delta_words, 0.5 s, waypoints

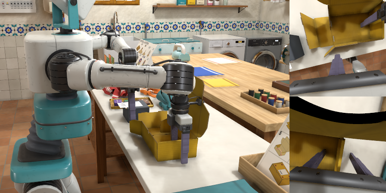R 133 559 1097, 1 100 -5, 24 -5 -97, 100. L -49 478 1281, 6 99 -10, 24 -11 -96, 0. Base. Camera 578, 0 29 96, 100 -1 0

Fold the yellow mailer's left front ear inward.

R left 1 down 9 near 1 tipaway 0 L left 5 down 39 away 2 tipaway 1 tipleft 2 B500500500
